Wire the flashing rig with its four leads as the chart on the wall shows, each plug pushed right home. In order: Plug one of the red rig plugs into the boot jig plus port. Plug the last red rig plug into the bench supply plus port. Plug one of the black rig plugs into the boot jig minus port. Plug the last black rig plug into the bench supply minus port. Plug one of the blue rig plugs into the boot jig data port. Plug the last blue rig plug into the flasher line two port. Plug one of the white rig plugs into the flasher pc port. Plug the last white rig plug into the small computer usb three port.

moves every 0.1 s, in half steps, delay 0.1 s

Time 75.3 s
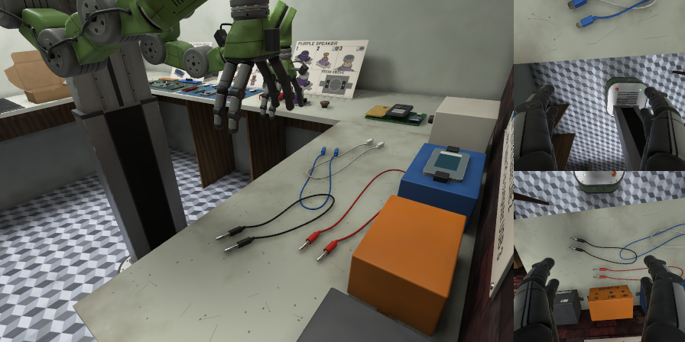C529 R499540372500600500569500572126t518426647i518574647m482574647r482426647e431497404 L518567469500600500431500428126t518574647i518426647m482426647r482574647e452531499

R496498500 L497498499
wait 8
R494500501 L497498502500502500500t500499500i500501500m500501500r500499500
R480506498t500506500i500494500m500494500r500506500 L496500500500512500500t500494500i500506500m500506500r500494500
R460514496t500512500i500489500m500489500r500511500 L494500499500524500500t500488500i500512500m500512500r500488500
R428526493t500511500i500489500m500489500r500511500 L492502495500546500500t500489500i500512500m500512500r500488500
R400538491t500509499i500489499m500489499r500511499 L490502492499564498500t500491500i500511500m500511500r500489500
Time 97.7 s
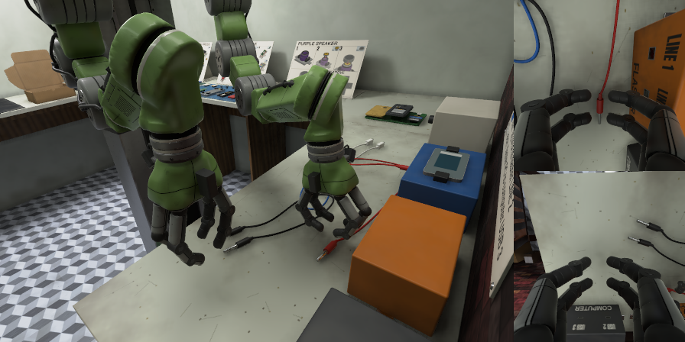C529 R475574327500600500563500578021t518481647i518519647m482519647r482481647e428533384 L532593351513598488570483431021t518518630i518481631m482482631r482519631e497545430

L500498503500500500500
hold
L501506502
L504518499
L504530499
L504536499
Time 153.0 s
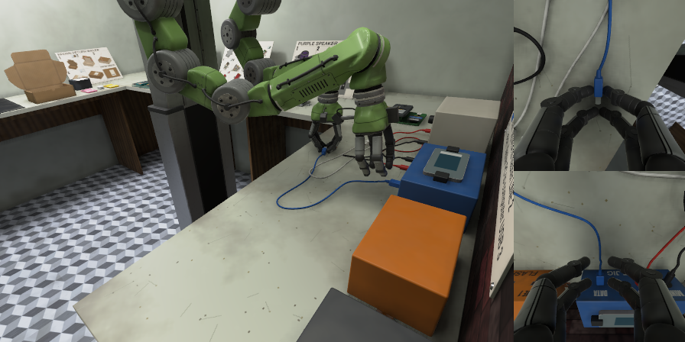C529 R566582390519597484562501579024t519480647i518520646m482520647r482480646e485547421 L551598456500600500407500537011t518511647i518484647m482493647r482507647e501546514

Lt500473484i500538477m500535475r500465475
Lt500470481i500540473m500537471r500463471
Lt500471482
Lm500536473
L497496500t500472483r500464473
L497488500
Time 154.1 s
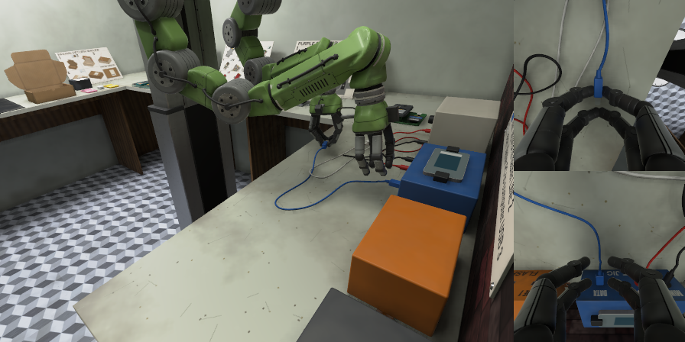C529 R566582390518597484562501579024t519480647i518520646m482520647r482480646e485546421 L551589451509599494414511550005t518508646i518487646m482495645r482505645e501545514

Re502498499 L491466422469564466500e495542517
L493474418464566468500
L494482420459568472500
L494488420455568477500
L497492420453568484500
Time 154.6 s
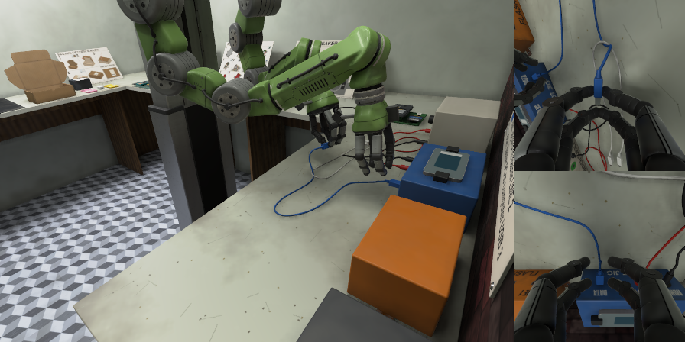C529 R566582390518597484562501579024t519480647i518520646m482520647r482480646e485546421 L549582428522586454463550578005t518508646i518487646m482495645r482505645e499554519

L498494419451566491500
L500494418449566495500
L500494418449566500500
L503492418449566508500
L504492419452566513500
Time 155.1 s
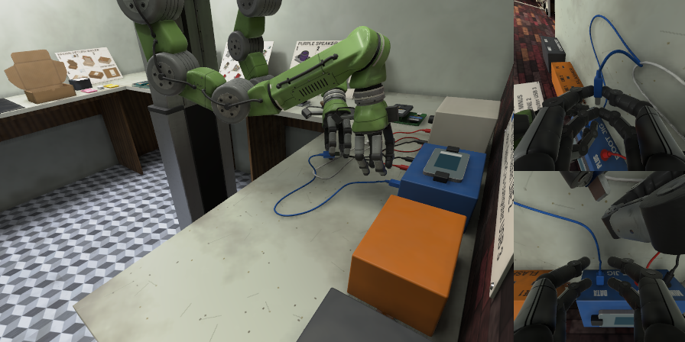C529 R566582390518597484562501579024t519480647i518520646m482520647r482480646e485546421 L548580405486557419509582556005t518508646i518487646m482495645r482505645e503561512

L504494419454564519500
L504492432461552519500
L503492453474536516500
L501492473488522510500
Rt500501500
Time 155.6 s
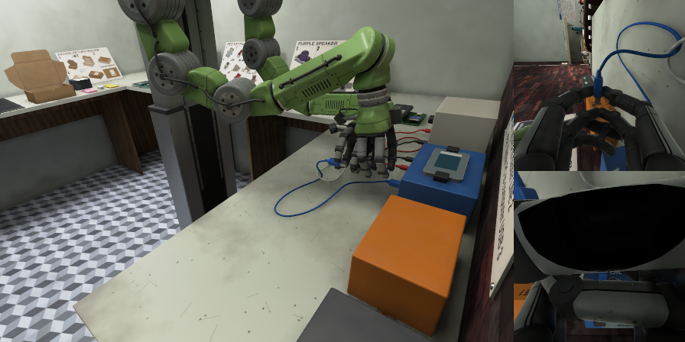C529 R566583388516597485563502578023t519479647i518518646m482520647r482480646e485546420 L548578389445525420516597520005t518508646i518487646m482496645r482505645e524560492

Ri500503501 L501496489501510507500
Ri500504501
hold
Rt500503499
R485494517497498493500i500498499m500497499r500503499
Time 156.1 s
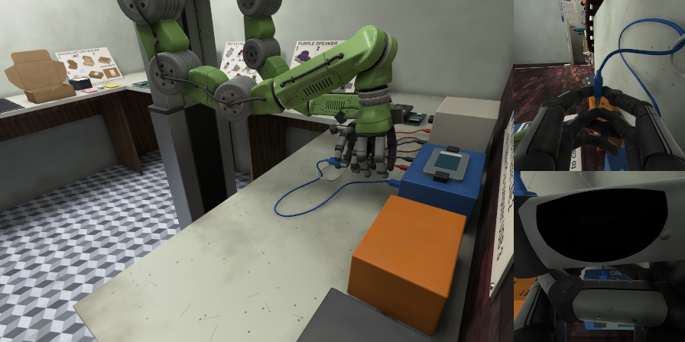C529 R566582388515598486562502578023t519479647i518518647m482520647r482480646e486545420 L547578389445524420517597517005t518508646i518487646m482496645r482505645e525560491

R470484520498498488500t500506498i500493498m500492498r500508498
R441468522503496485500t500501500i500498500m500498500r500502500
R405450526508494478500t500505499i500495498m500494498r500506498 L508500491
R498500501500500500500t500499501i500505501m500504501r500496501 L498498501501502502500
R507504499i500505501 L504498499500502503500
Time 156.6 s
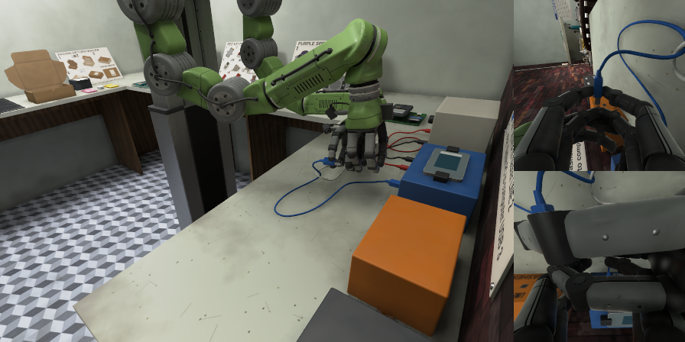C529 R560579389516598489562499579015t518483646i518515645m482515645r482485645e483545420 L544576389449527418524596517005t518508646i518487646m482495645r482505645e521561494

R512506496t501497502i500507502
R506502498t500498501i500504501m500502501r500498501
Ri500501500
Ri500499500
Ri500498500
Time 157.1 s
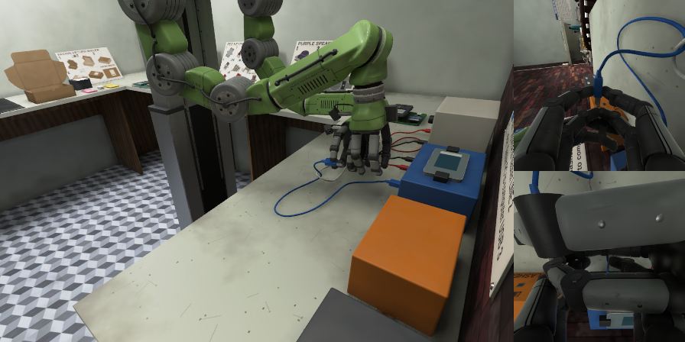C529 R562580388515598489562500578024t518480647i518521647m482519647r482481647e484545419 L545577388449527418523596517005t518508646i518487646m482496645r482505645e521561494

hold
Ri500498500
hold
hold
Rt501501499
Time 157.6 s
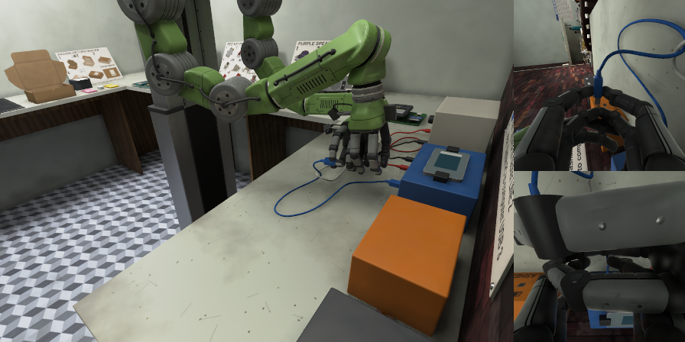C529 R562580388515598488562500578022t518480647i518519647m482519647r482481647e484545419 L545577388448526419523596517005t518508646i518487646m482496645r482505645e522561494

hold
L501498502
L500500503
Rt500501500i500500499 L497502505
R494496499 L490506510
R486490489500500497500i500501499 L483512517504502505500
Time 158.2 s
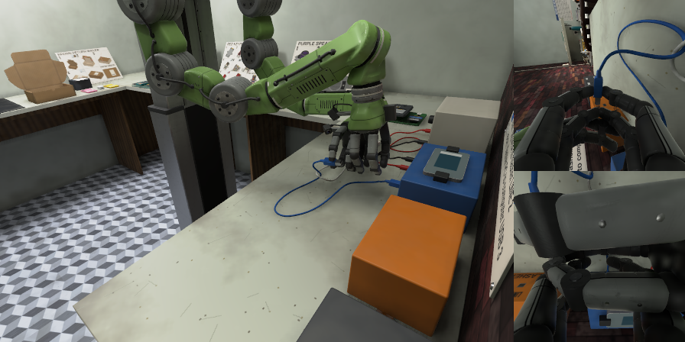C529 R562580388515598488562500578021t519481646i518518647m482519647r482481647e484545419 L544577389448526419523596516005t518508646i518487646m482496645r482505645e521561494

R473480470501500494500t499500500i500501500 L479514522505506509500
R454468447502500493500 L482508522506508511500
R440460433504498492500 L488504520507510512500
R432456429504498492500 L493500513506510511500
R432460445506498492500 L496500508503506507500
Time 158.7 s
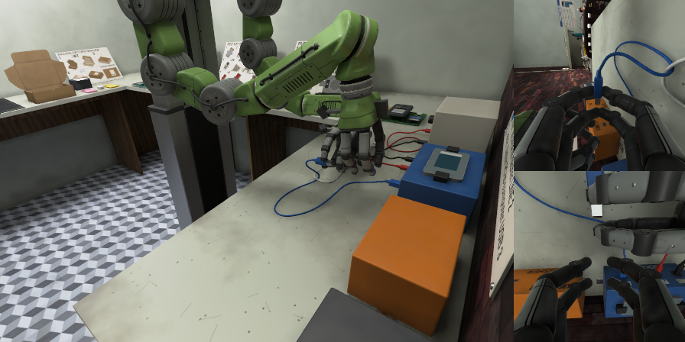C529 R553574378520597490562495579021t518482646i518519646m482519647r482481647e478545416 L541580394442526423517597520005t518508646i518487646m482496645r482505645e520562495

R433468487507498492500 L498498504501502504500
R434476533507498489500
R434486571507500487500
R436492596507498487500
R440496603508498488500
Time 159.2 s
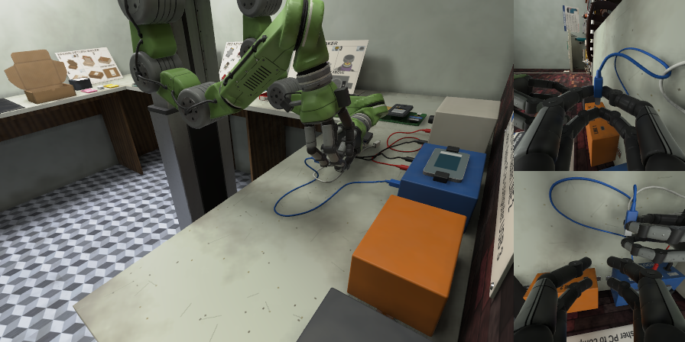C529 R536566378531595496559484579021t518482646i518519646m482519647r482481647e463547419 L540579395439525424514597521005t518508646i518487646m482496645r482505645e521561495

R448502594510498490500
R465518575509498492500
R483530552508498494500
R497530528
R504524512
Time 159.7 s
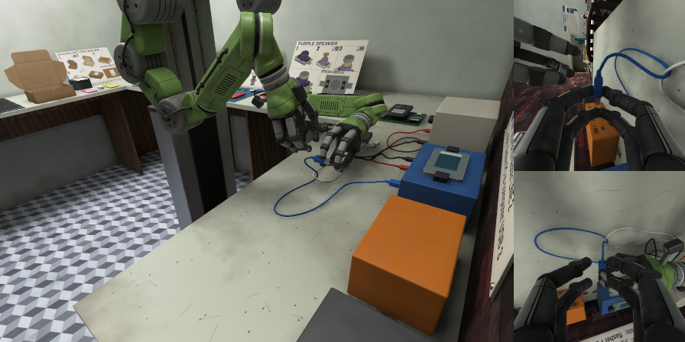C529 R525569400540592502556473578021t518482646i518519646m482519647r482481647e446555431 L540579395439525424514597521005t518508646i518487646m482496645r482505645e522561494

hold
R500504503
hold
hold
R504506502501502502500
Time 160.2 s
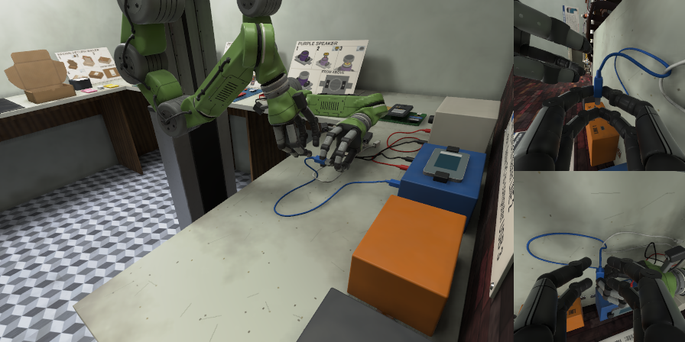C529 R525572401540591503556473578021t518482646i518519646m482519647r482481647e445557432 L540579395439525424514597521005t518508646i518487646m482496645r482505645e522561494

R508516501503506503500
R514524501504506505500
R515528503503504503500
R513522503501502502500
R507516502t500502500i500498501m500497500r500503500
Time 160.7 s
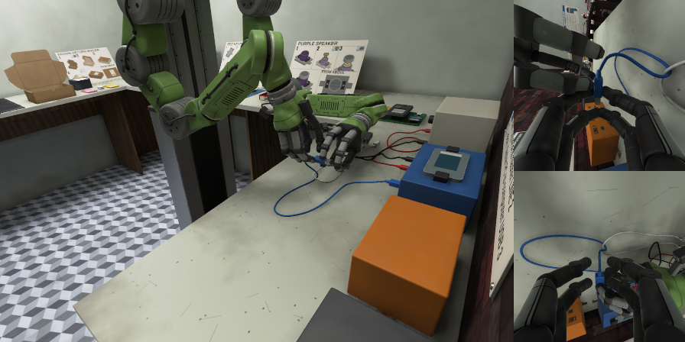C529 R528577401538592504559473576021t518482646i518519646m482519647r482481647e447558431 L540580395439525424514597521005t518508646i518487646m482496645r482505645e522561494

R501506502t500504500i500496501m500495500r500505500
Rt500504500m500495500r500505500
Rt500504500i500494500m500494500r500505500
Rt500504501i500494500m500494500r500505500
Rt500504501i500494500m500499500r500501500
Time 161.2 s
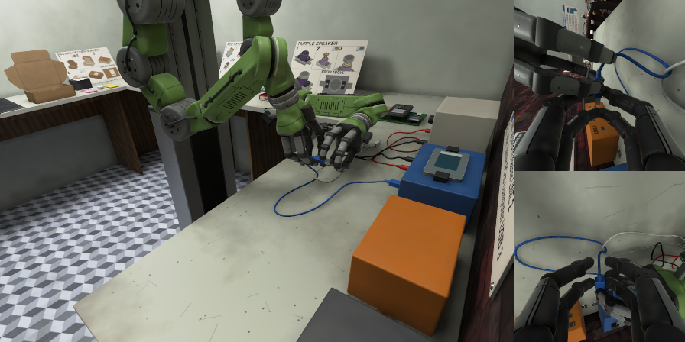C529 R529579401538593504560473575013t518486646i518515647m482515647r482485647e447559431 L540579395439525424514597521005t518508646i518487646m482496645r482505645e522561495

Rt500505500i500494499m500500499r500500499
Rt500506500i500494500
Rt500506499i500494499
Rt500506500i500494500
Rt500507499i500493499
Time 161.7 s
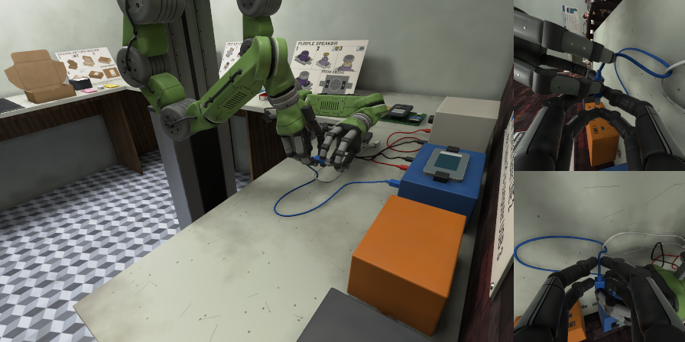C529 R529579401538593504560473575001t518492648i518509648m482515647r482484647e447559431 L540579395439525424514597521005t518508646i518487646m482496645r482505645e522561495

Rt500509496i500489495m500490497r500509497
Rt500521488i500471483m500472487r500527488
Rt500531479i500458469m500460474r500540475
Rt500534477i500456466m500457471r500542472 Lt500478488i500532482m500528481r500471481
Rm500458471 Lt500492497i500512496m500511495r500489495
Rt499532479i500460469 Lt500501500i500500501m500499500r500501500
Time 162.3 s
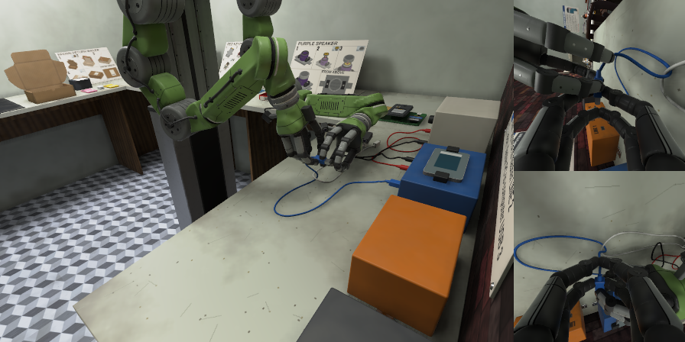C529 R529579401538593504560473575000t519494647i518504646m482513646r482487646e447559431 L540579395439525424514597521005t518508646i518487646m482496645r482505645e522561495

Lt500501500i500499500
L498500501t500502499i500499499m500499499r500501499
Rt499532478 Lt500502499i500499499m500499499r500501499
Lt500506500i500495499m500493500r500507500
Lt500507501i500492500m500490501r500510501
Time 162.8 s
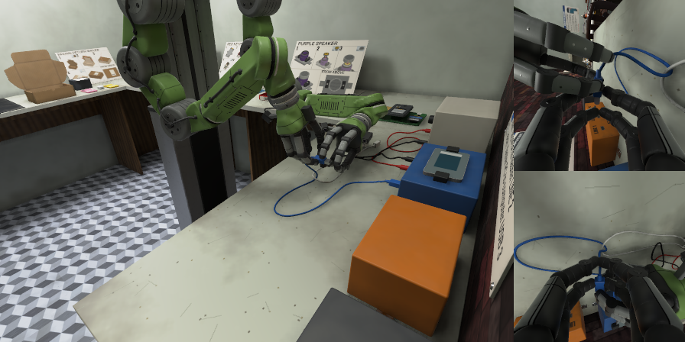C529 R529579401538593504560473575000t519494647i518504646m482512646r482487646e447559431 L540580395439525424514597521011t518511645i518484646m482493645r482508645e522561495

Lm500490502
Li500497500r500506501
L500498503i500502501r500503501
L506496508t500501500i500504500m500498500
L514494514
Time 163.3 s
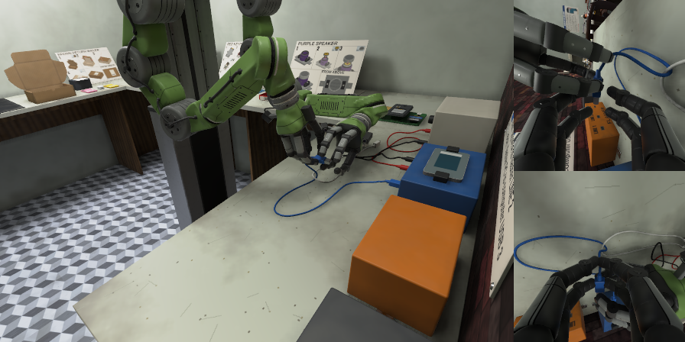C529 R529579401538593504560473575000t519494647i518504646m482512646r482487646e447559431 L540580395439525424514597521025t518518646i518477646m482482646r482518646e522561495

L527496524i500502500m500499500r500501500
R499500498 L537500537502500499500
R499502483498500501500 L550506549505492496500
R498504463495502504500 L560512562511482491500
R499508432488502507500i500460469 L575506570524468485500
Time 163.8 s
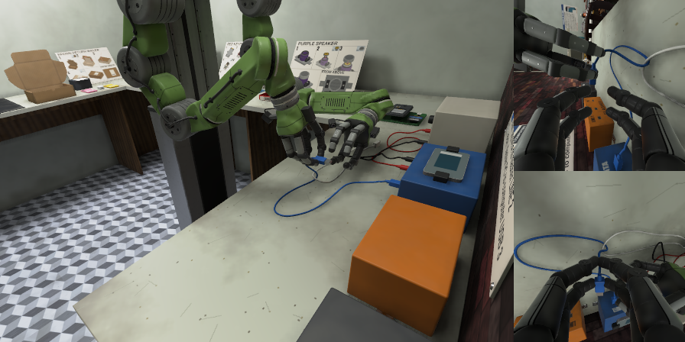C529 R529579400537593504560473575000t519494647i518504646m482512646r482487646e448559431 L549580402442527423514596522022t518519646i518481646m482481646r482519647e523561496

R499512403484500508500 L591494573536454481500
R498514383482500512500 L607488568545444482500
R498516378482502512500 L614490562547440485500
R502518382482502512500 L609496558551438490500
R504520394482500510500 L595502560553438496500
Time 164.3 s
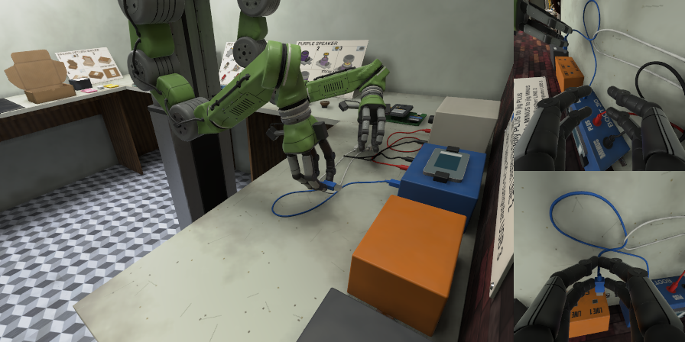C529 R529583374529595491562488577000t519494647i518504646m482512646r482487646e457557422 L575580421480558421510581557022t518519646i518481646m482481646r482519647e520560503

R511522419487500506500 L571504568554436500500
R517524445491500505500 L550504578553436506500
R514520470 L529506593550440511500
R513514487 L515510604544444513500
L507516610535454515500
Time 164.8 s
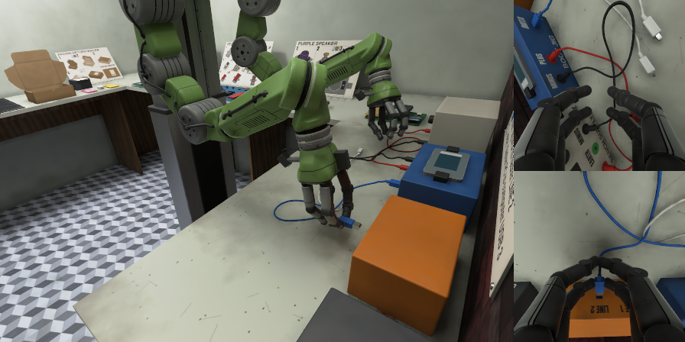C529 R533589354523596483562499578000t519494647i518504646m482512646r482487646e465555413 L594583441513589456467546582022t518519646i518481646m482481646r482519647e521555502

L504520610527464514500
R498500501 L498518589519476510500
L491512562511486504500
L490508532
L493502511503498500500
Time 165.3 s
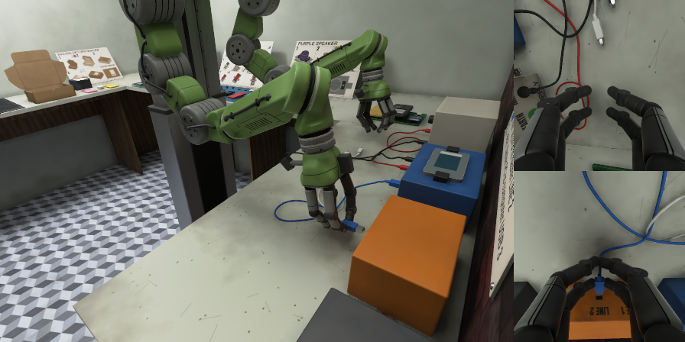C529 R534590354523596482562499578000t519494647i518504646m482512646r482487646e465556413 L594588466513597479440525576022t518519646i518481646m482481646r482519647e518552505

L498500501501500502500
hold
L498498501
R500498500
R503498495501500502500
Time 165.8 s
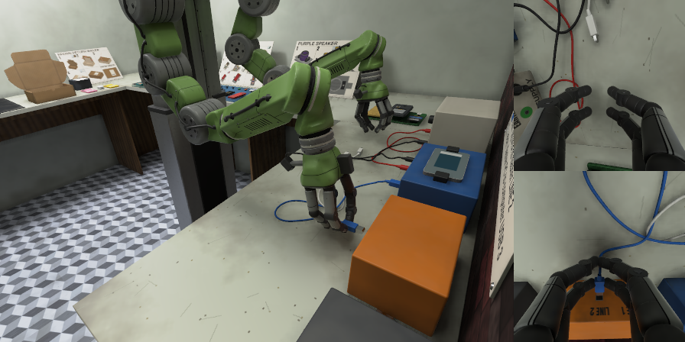C529 R534590354523596482562499578000t519494647i518504646m482512646r482487646e465556413 L594588467513597480440524576022t518519646i518481646m482481646r482519647e517552506

R507498489504500502500
R507498489504498502500
R507498492503498503500
R506498495
R505498496
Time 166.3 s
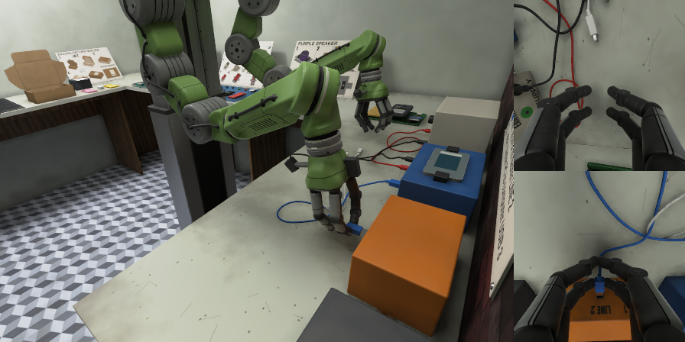C529 R535590352522596485562498579000t519494647i518504646m482512646r482487646e468554410 L594588467513597480440524576022t518519646i518481646m482481646r482519647e517552506

R506498495
R506498495
R506498495
R506498495
hold
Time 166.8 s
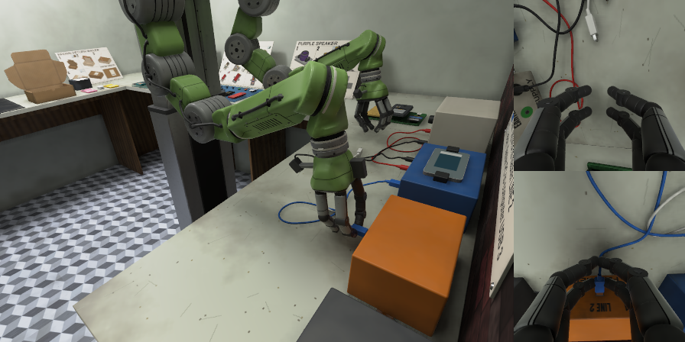C529 R537590350521597485562499579000t519494647i518504646m482512646r482487646e470553409 L594588468513597480440524576022t518519646i518481646m482481646r482519647e517552506

R502498496
hold
hold
R508498494
R516498487
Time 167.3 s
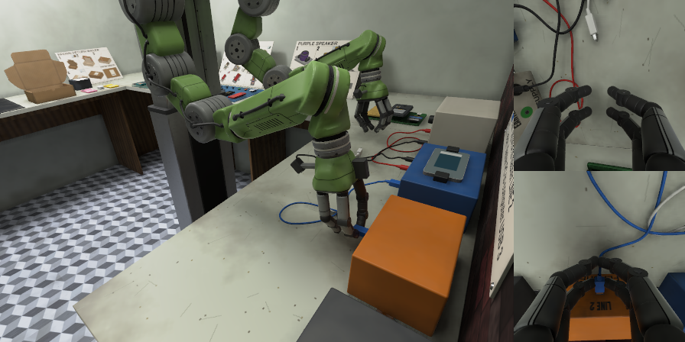C529 R538590350521597485562499579000t519494647i518504646m482513646r482488646e470553408 L594588468513597480440524576022t518519646i518481646m482481646r482519647e517552506

R517496486
R514496486
R510496490
hold
R510498490
